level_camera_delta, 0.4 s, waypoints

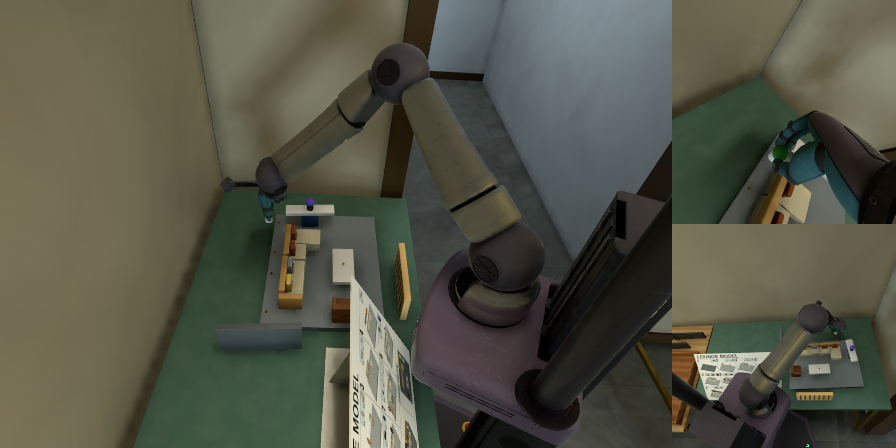R -149 766 861, -1 100 0, -18 0 98, 16, tips 15 31 124, 24 63 125, 7 62 125, -10 43 56, -22 41 51. Base. Camera 889, 3 68 73, 100 -4 0

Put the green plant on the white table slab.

R628472427500512500485t502520493i497488496m500491496r500500500l501500500 B500500500
